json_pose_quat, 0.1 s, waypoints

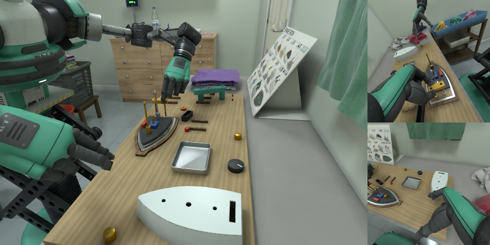R 419 -288 154, -17 57 -80, 98 2 -20, 96, tips 15 -9 124, 23 102 126, 7 103 125, -10 40 66, -21 39 60. L 464 76 106, -31 -6 -95, -12 99 -2, 3, tips 19 -34 124, 19 -59 126, 6 -45 63, -10 -43 55, -22 -42 51. Base. Camera 669 -532 364, -21 85 -48, 98 21 -4
{"right": {"position": [0.419, -0.288, 0.154], "rotation": [0.279, -0.687, -0.656, -0.143], "gripper": 0.096, "thumb": [0.015, -0.009, 0.124], "index": [0.023, 0.102, 0.126], "middle": [0.007, 0.103, 0.125], "ring": [-0.010, 0.040, 0.066], "little": [-0.021, 0.039, 0.060]}, "left": {"position": [0.464, 0.076, 0.106], "rotation": [0.160, 0.059, -0.985, 0.022], "gripper": 0.003, "thumb": [0.019, -0.034, 0.124], "index": [0.019, -0.059, 0.126], "middle": [0.006, -0.045, 0.063], "ring": [-0.010, -0.043, 0.055], "little": [-0.022, -0.042, 0.051]}, "base": [0.000, 0.000, 0.000]}

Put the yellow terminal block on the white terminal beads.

{"right": {"index": [0.024, 0.103, 0.126], "middle": [0.006, 0.103, 0.125], "ring": [-0.010, 0.041, 0.065]}, "left": {"position": [0.464, 0.076, 0.108], "rotation": [0.156, 0.013, -0.987, 0.027], "gripper": 0.000, "thumb": [0.021, -0.053, 0.117], "index": [0.019, -0.039, 0.117], "ring": [-0.010, -0.044, 0.055], "little": [-0.021, -0.041, 0.051]}, "base": [0.000, 0.000, 0.001]}
